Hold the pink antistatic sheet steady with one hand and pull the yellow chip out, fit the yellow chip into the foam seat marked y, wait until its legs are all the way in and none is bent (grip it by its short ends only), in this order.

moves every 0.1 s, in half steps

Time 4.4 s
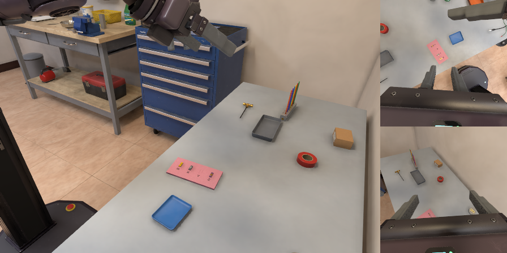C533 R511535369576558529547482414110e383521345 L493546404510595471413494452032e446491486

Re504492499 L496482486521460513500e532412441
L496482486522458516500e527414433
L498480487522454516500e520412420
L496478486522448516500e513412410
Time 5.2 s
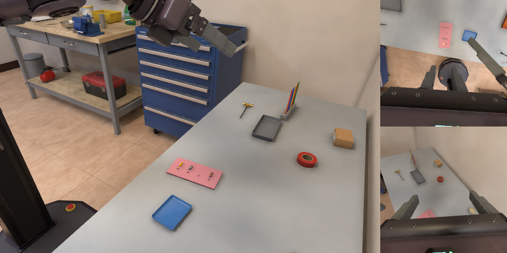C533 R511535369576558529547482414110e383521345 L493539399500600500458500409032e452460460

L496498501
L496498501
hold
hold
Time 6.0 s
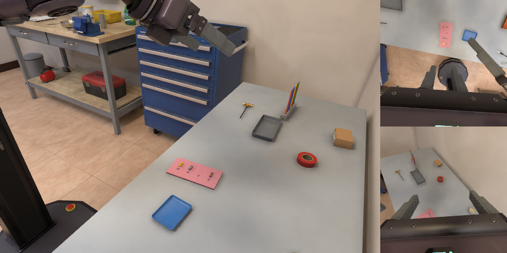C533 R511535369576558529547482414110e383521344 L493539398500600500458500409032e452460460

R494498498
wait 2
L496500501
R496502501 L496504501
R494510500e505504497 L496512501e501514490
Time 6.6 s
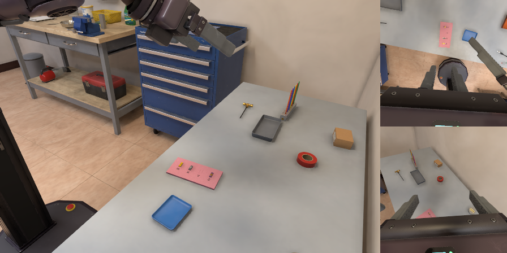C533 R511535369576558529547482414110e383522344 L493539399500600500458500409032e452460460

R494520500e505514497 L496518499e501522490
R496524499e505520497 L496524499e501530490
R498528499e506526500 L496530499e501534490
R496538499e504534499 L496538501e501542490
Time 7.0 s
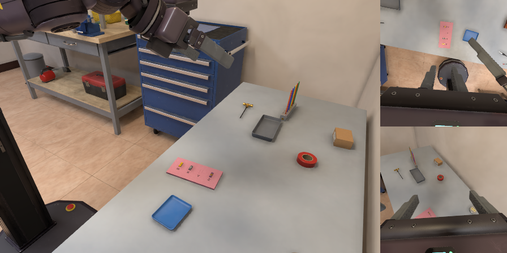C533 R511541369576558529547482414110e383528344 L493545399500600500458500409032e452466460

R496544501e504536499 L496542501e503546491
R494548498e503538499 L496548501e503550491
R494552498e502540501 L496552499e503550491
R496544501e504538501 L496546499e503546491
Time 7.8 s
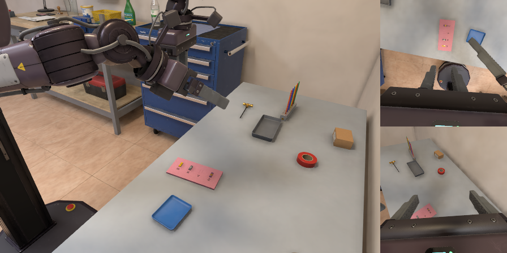C533 R511562369576558529547482414110e383547344 L493566399500600500458500409032e452486460

R496540501e504536499 L496542499e501546490
R496542499e504536501 L496542501e501546492
R496542499e504536501 L496542501e503546492
R496540501e504536499 L496540499e501544492
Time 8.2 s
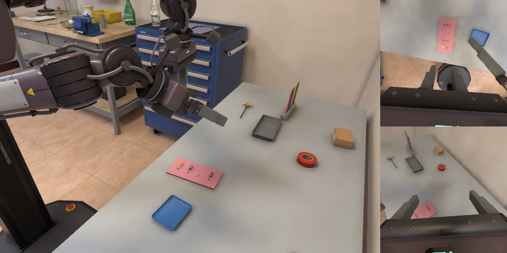C533 R511572369576558529547482414110e383557344 L493575399500600500458500409032e452495460

R496540501e504536499 L496540499e501544490
R494538498e504536499 L496538501e501544492
R494540498e504536499 L496540501e501544492
R496540499e504536499 L496540499e501544492
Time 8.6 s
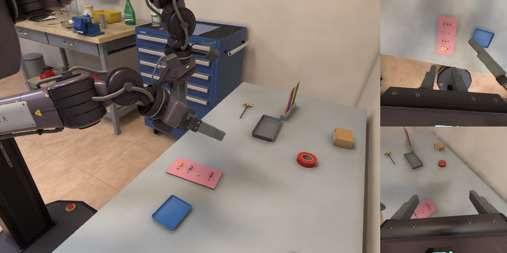C533 R510581369576558529547482414110e383566344 L493585399500600500458500409032e452505460

R496540499e504536501 L496540499e501546490
R496540499e504536501 L498542499e503546492
R496538501e504534499 L497540501e501544492
R496540501e504536499 L496540501e501544492
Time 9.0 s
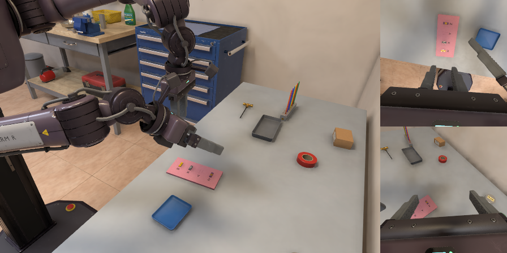C533 R510590369576558529547482414110e383576344 L493594399500600500458500409032e452514459

R496540499e504536499 L496540501e501544492
R496540499e504536501 L496540499e501544492
R498538499e504534501 L496538499e501544492
R497542501e504536499 L496540499e503546492
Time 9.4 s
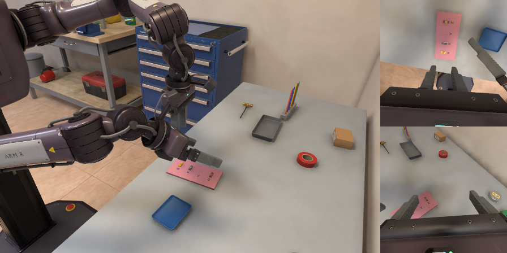C533 R511600369576558529547482414110e383585344 L493603398500600500458500409032e452523459

R496542501e503538499 L497542501e503546492
R496538499e503536499 L497540501e501544492
R496538499e504536499 L496540501e501544492
R496542499e504538501 L496542499e501546492
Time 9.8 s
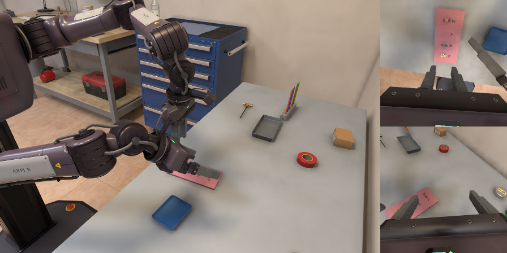C533 R511609369576558529547482414110e383594344 L493613399500600500458500409032e452533460

R496542499e502538501 L496542499e501546492
R496540501e504536501 L498540499e501544492
R496534501e504534499 L497534501e501542492
R496528499e506532500 L496530501e501540492
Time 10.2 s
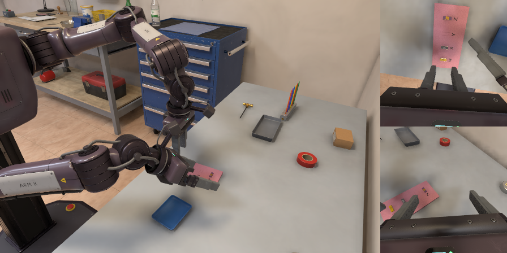C533 R510619369576558529547482414110e383604344 L493622399500600500458500409032e452542459

R496522499e506526500 L496522499e501532492
R497514501e504516499 L496514499e503522492
R498506499 L498508499
R496502499
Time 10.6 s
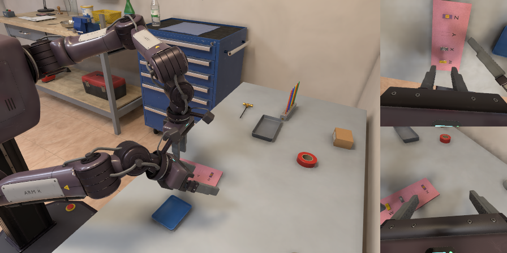C533 R511622369576558529547482414110e383608344 L493626398500600500458500409032e452547459

hold
L496500501
hold
hold
R509512503 L498504499
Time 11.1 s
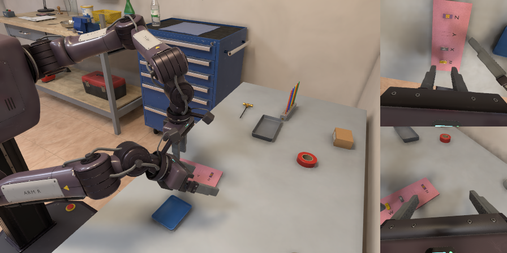C533 R511623369576558529547482414110e383608344 L493626399500600500458500409032e452547459

R521526507 L500512500e499498489
R518534508 L502518501e499498489
R511534506 L500520500e501502490
R503524503 L496524501e503506491
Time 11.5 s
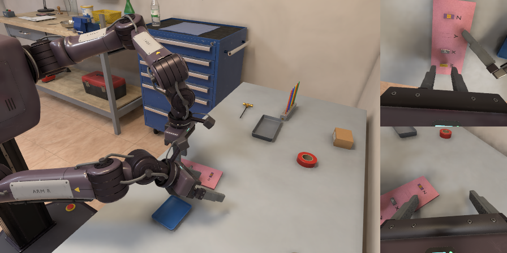C533 R515630370576558529547482414110e385606345 L493631399500600500458500409032e452547459

R498514499 L496522499e502502488
R496508499 L498518499e501502490
R494508498 L498514499e501502490
R494506500 L497508501e501500492
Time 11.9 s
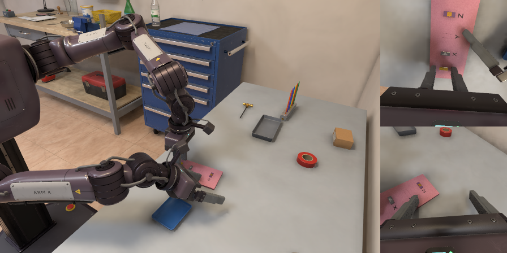C533 R515632370576558529547482414110e385606345 L493635399500600500458500409032e452547458

R496508501
hold
hold
R496508501
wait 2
L499500502
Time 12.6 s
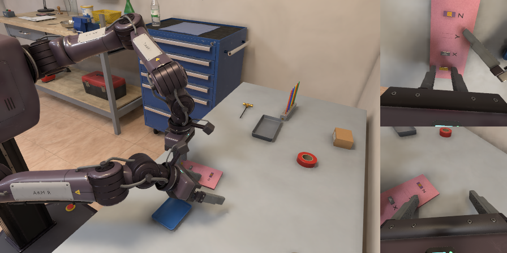C533 R515632370576557530547483413109e385606346 L493635399500600500458500409032e452546458

hold
L499498502
hold
hold
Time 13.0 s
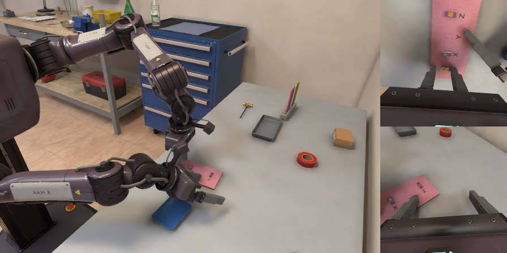C533 R515632370576557530547483413109e385606346 L494635399500600500458500409032e452547458

R496510501 L499502497500502500500
L497506497
L497508497
L498506499
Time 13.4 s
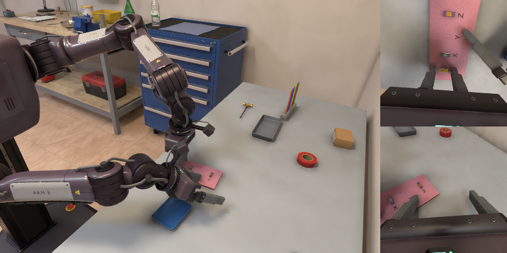C533 R515632370576557530547483413109e385606346 L494636399500600500457500410032e452547457

L498504499
L497504501
hold
hold
L497502501500500500468
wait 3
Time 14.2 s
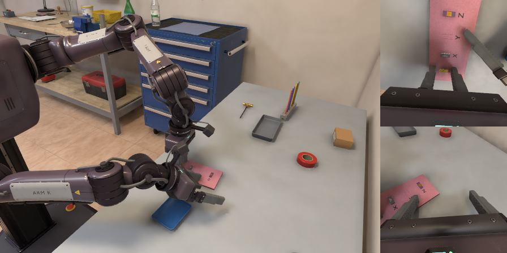C533 R515632370576557530547483413109e385606346 L494637399500600500457500410032e452547458

hold
hold
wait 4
L498500499
L498496499
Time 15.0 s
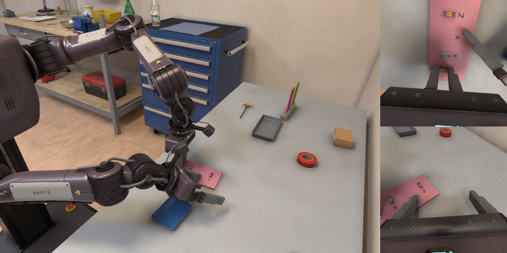C533 R515632370576557530547483413109e385606346 L494637399500600500457500410018e452547458

L498492499
L498488499
L498486499
L498484499
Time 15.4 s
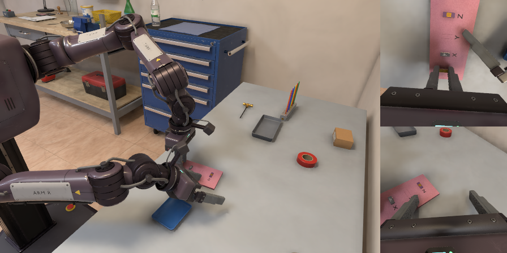C533 R515632370576557530547483413109e385606346 L494635399500600500457500410018e452547458

R494502498 L501484498
R494492498 L506484496
R496480492 L518484489
R497470484 L531486483
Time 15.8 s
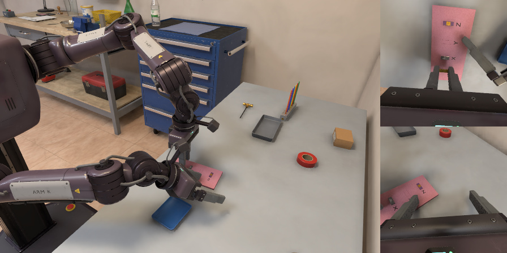C533 R515630369576558529547482414110e385605345 L497631397500600500457500410018e452546455

R496476475 L540494480
R496486469 L544500477
R497494472 L541502478
R497496478 L535506482
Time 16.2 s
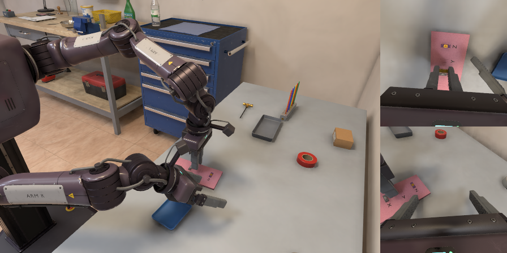C533 R515627363576558529547482414110e386604343 L507632392500600500457500410018e452548443

R496498488 L523512489
L508514494
L500508500
hold
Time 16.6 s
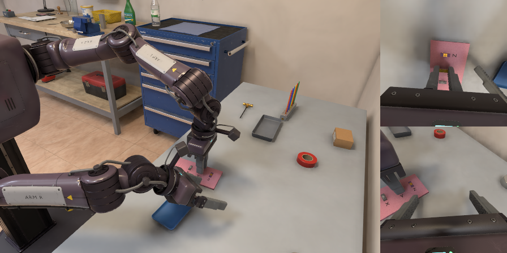C533 R515627362576558529547482414110e386604342 L510634391500600500457500410018e452551438

hold
hold
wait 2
R497498501 L493498502
hold
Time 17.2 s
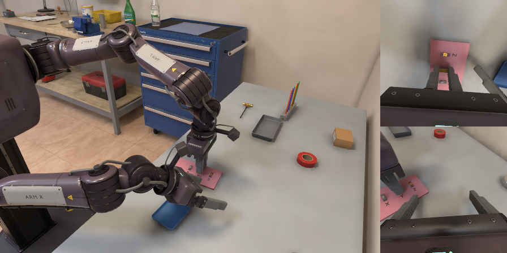C533 R515628362576558529547482414110e386604342 L509634391500600500457500410018e452551438

R497496501
hold
hold
L494500500
L494502498
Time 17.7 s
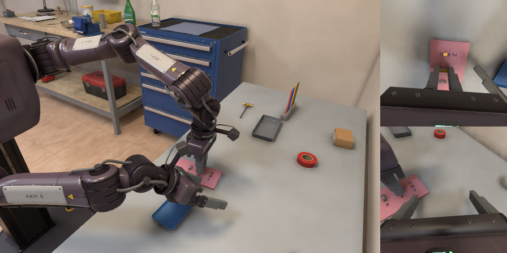C533 R515627362576558529547482414110e386603342 L509634391500600500457500410018e452551438

L496504501
L496504501
L496502501
L496502501
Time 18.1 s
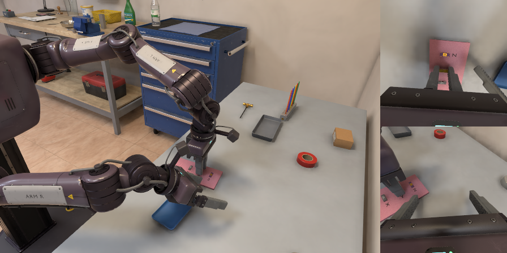C533 R515627362576558529547482414110e386603342 L509635391500600500457500410018e452551438

L496504501
L496504501
L496506501
L496508501
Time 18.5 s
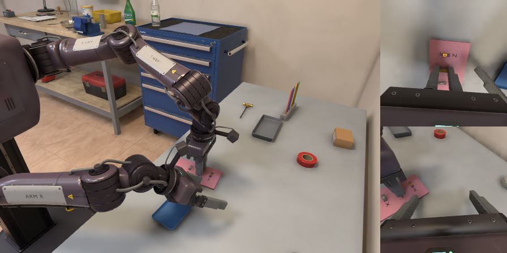C533 R515627362576558529547482414110e386603342 L509636391500600500457500410018e452552438

L496510501
L496508501
L496508501
hold
L496504501
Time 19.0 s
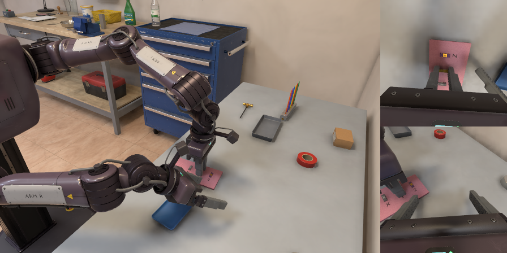C533 R515627362576558529547482414110e386603342 L509637391500600500457500410018e452552438

L496502501
hold
hold
L496500501500500500514
L496498501
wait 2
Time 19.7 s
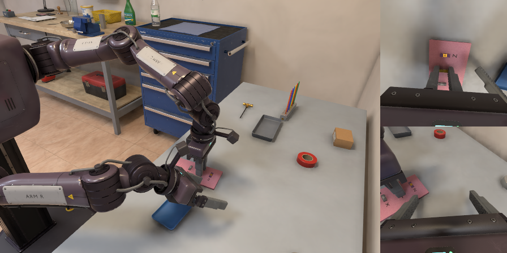C533 R515627362576558529547482414110e386603342 L509637391500600500457500410018e452552438

hold
hold
L496496501
hold
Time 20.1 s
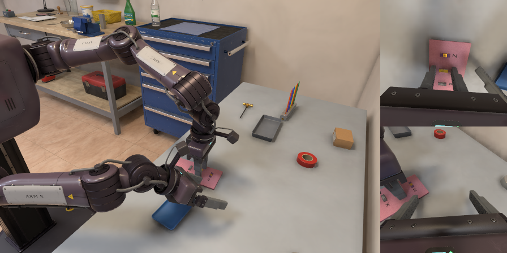C533 R515627362576558529547482414110e386603342 L509636391500600500457500410032e452552438

hold
hold
R496494501 L496494501e497496489
R496482501e504480501 L496482501e498484487
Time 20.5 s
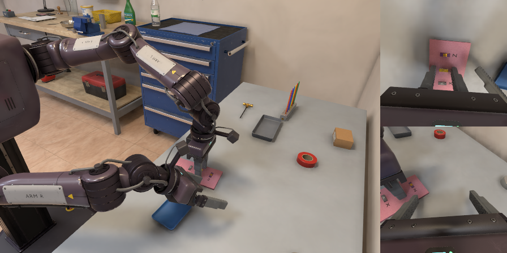C533 R515627362576558529547482414110e386603342 L509636391500600500457500410032e452551438

R496466501e504464501 L496466501e498474487
R496452501e504454501 L496454501e498466487
R496448499e504450499 L496450501e498464487
R496458499e504454499 L496458501e498468487
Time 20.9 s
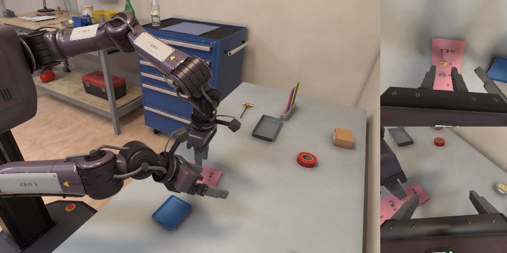C533 R515617363576558529547482414110e386596342 L509626391500600500457500410032e452543438

R496464499e504458501 L496464501e500472487
R496466501e502458501 L496466501e500474487
R496462501e503456499 L496462501e499470489
R496464499e503456499 L496464501e499470489
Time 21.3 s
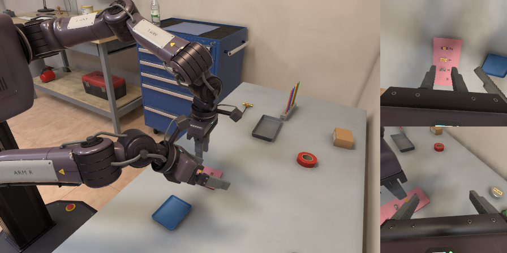C533 R515609363576558529547482414110e386588342 L509618391500600500457500410032e452535438

R496474499e502460501 L496476501e500478487
Re501476503
hold
hold
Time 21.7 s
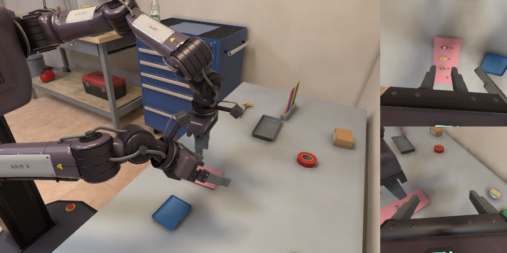C533 R515608362576558529547482414110e386584342 L509617391500600500457500410032e452531438

hold
hold
hold
hold
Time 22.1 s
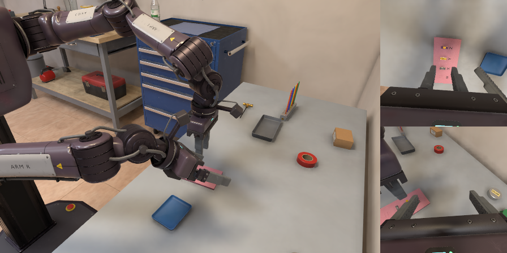C533 R515607363576558529547482414110e386584342 L509616391500600500457500410032e452531438

hold
hold
hold
hold
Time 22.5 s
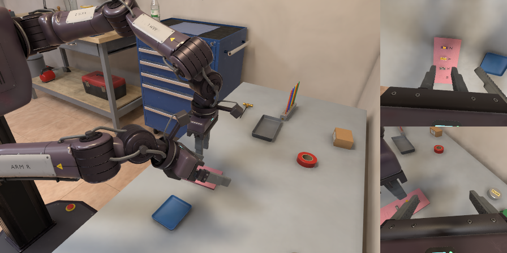C533 R515607362576558529547482414110e386584342 L509616391500600500457500410032e452531438

hold
hold
hold
hold
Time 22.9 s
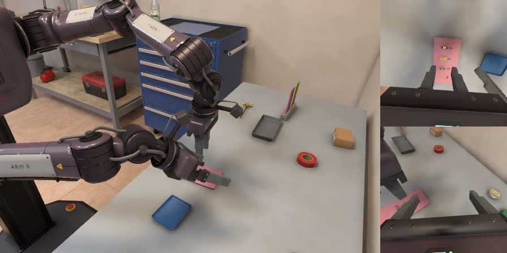C533 R515607362576558529547482414110e386584342 L509616391500600500457500410032e452531438

done
